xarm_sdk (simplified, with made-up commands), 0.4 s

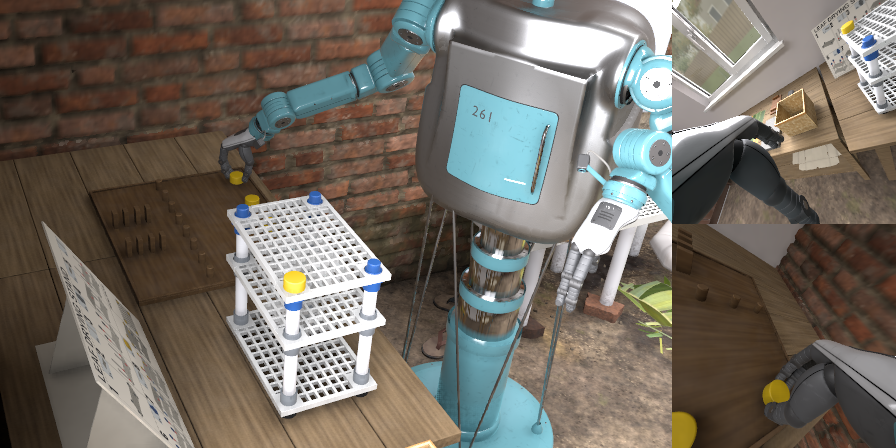R 110 -670 35, 0 1 -100, 14 -99 0, 29, tips 15 23 124, 21 67 126, 4 66 125. L 387 272 310, 0 0 -100, -100 0 0, 96, tips 15 12 123, 21 -106 124, 4 -106 125. Base. Camera 1481 524 1037, -71 -46 -53, -58 81 7
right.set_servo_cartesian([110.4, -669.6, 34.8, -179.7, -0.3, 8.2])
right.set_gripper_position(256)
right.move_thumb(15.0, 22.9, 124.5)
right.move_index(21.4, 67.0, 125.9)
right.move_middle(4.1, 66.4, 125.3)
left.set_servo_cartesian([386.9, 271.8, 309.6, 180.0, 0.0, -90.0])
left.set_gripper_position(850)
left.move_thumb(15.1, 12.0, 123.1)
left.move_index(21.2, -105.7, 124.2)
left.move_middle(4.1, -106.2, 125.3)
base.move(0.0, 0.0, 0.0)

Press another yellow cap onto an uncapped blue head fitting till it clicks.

right.set_servo_cartesian([152.3, -637.6, 102.4, -179.5, 0.0, 15.1])
right.set_gripper_position(124)
right.move_thumb(16.1, 30.0, 123.4)
right.move_index(21.4, 60.8, 124.8)
right.move_middle(4.1, 64.7, 125.0)
left.set_servo_cartesian([386.8, 271.9, 309.6, 180.0, 0.0, -90.0])
base.move(0.0, -0.1, 0.0)
